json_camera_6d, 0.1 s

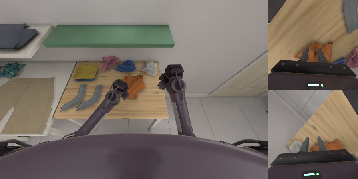R 193 -27 678, 0 29 96, -66 72 -22, 30. L -89 39 728, -8 26 96, -67 -73 14, 30. Base. Head 0 58. Camera 719, 0 -53 -85
{"right": {"position": [0.193, -0.027, 0.678], "rotation": [0.754, 0.627, -0.194, -0.657, 0.721, -0.220], "gripper": 0.030}, "left": {"position": [-0.089, 0.039, 0.728], "rotation": [-0.740, 0.631, -0.233, -0.668, -0.730, 0.145], "gripper": 0.030}, "base": [0.000, 0.000, 0.000], "head": [-0.001, 1.013]}

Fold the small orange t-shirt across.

{"right": {"position": [0.193, -0.027, 0.678], "rotation": [0.754, 0.628, -0.193, -0.657, 0.721, -0.220], "gripper": 0.030}, "left": {"position": [-0.067, 0.044, 0.736], "rotation": [-0.652, 0.712, -0.259, -0.753, -0.648, 0.114], "gripper": 0.030}, "base": [0.000, 0.000, 0.000], "head": [-0.002, 1.013]}
